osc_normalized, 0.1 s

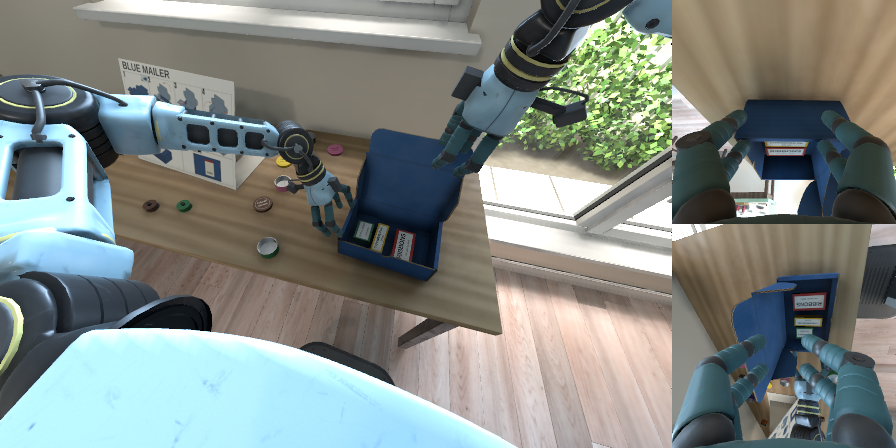R 474 -51 296, 19 14 -97, -98 6 -18, 36, tips 19 -26 131, 19 26 131, -19 26 131, -19 -26 131. L 438 134 76, 1 -43 -90, 100 1 0, 77, tips 19 47 131, 19 -47 131, -19 -47 130, -19 47 131. Base. Head 20 55. Camera 118 25 535, 53 20 -82, 34 -94 0

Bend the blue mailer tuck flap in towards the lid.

[0.069, 0.029, 0.004, -0.046, 0.002, 0.015, 0.36, 0.000, 0.000, 0.000, 0.000, 0.000, 0.000, 0.000, 0.000, 0.000, 0.000, 0.000, 0.000, 0.000, 0.001, -0.008, 0.000, 0.000, 0.000, -0.39, 0.000, 0.000, 0.000, 0.000, 0.000, 0.000, 0.000, -0.006, 0.001, 0.000, 0.000, 0.000, 0.000, 0.000, 0.000, 0.000, 0.000]
